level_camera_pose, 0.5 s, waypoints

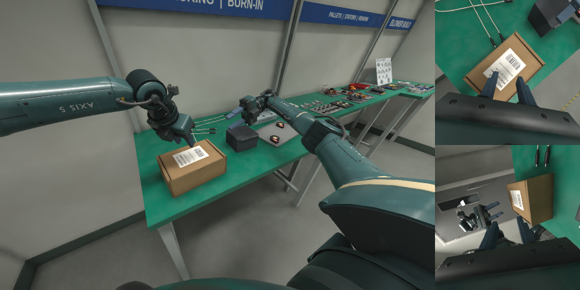R 51 256 512, -80 26 -54, 22 97 14, 40. L -106 263 387, 16 89 43, 93 1 -37, 39. Base. Head -28 36. Camera 430, 0 58 81, 100 0 0
R513564378420526446522597514040 L473566347516589543593501463039 B500500500 E500500

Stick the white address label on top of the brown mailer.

L460556331516589543593501463060
